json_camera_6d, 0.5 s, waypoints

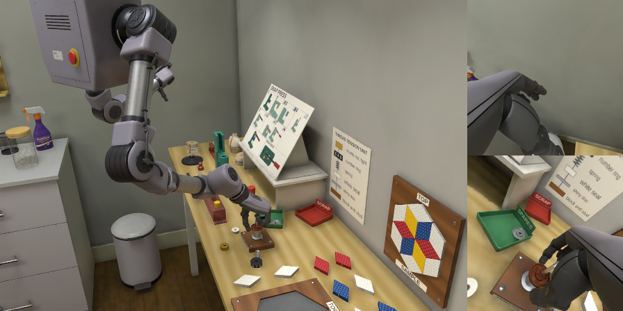R 76 226 1273, 4 92 40, 96 -14 24, 26, tips 15 17 124, 23 73 125, 5 43 73, -11 40 65, -27 38 59. L -363 -281 1898, 24 71 66, 78 27 -56, 96, tips 15 12 123, 26 -105 124, 5 -106 125, -16 -106 122, -40 -102 103. Camera 779, -4 -92 -40
{"right": {"position": [0.076, 0.226, 1.273], "rotation": [-0.274, -0.373, 0.886, 0.961, -0.144, 0.236], "gripper": 0.026, "thumb": [0.015, 0.017, 0.124], "index": [0.023, 0.073, 0.125], "middle": [0.005, 0.043, 0.073], "ring": [-0.011, 0.040, 0.065], "little": [-0.027, 0.038, 0.059]}, "left": {"position": [-0.363, -0.281, 1.898], "rotation": [0.576, -0.654, 0.490, 0.782, 0.265, -0.565], "gripper": 0.096, "thumb": [0.015, 0.012, 0.123], "index": [0.026, -0.105, 0.124], "middle": [0.005, -0.106, 0.125], "ring": [-0.016, -0.106, 0.122], "little": [-0.040, -0.102, 0.103]}}

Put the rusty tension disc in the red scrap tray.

{"right": {"position": [0.076, 0.226, 1.273], "rotation": [-0.274, -0.372, 0.887, 0.961, -0.144, 0.236], "gripper": 0.020, "thumb": [0.015, 0.022, 0.124], "index": [0.022, 0.070, 0.126], "middle": [0.005, 0.044, 0.074], "ring": [-0.011, 0.040, 0.067], "little": [-0.027, 0.038, 0.059]}, "left": {"position": [-0.363, -0.281, 1.898], "rotation": [0.576, -0.654, 0.490, 0.782, 0.265, -0.565], "gripper": 0.096, "thumb": [0.015, 0.012, 0.123], "index": [0.026, -0.105, 0.124], "middle": [0.005, -0.106, 0.125], "ring": [-0.016, -0.106, 0.122], "little": [-0.040, -0.102, 0.103]}}
